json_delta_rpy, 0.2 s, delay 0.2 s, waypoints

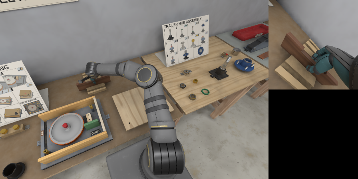R 645 127 851, 0 0 -100, 100 0 0, 17, tips 13 25 104, 17 54 105, 3 54 105. Base. Camera 9 127 1483, 57 -26 -78, -41 -91 0

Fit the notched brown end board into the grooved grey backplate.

{"arm": {"position": {"x": 0.1, "y": 0.0, "z": 0.1}, "grip": 0.06, "thumb": {"thumb_x": 0.1, "thumb_y": 5.7, "thumb_z": 0.0}, "index": {"index_x": 0.0, "index_y": -7.5, "index_z": 0.1}, "middle": {"middle_x": 0.0, "middle_y": -7.5, "middle_z": 0.1}}, "base": {"forward": 0.0, "left": -0.5, "turn_left": 0.0}}
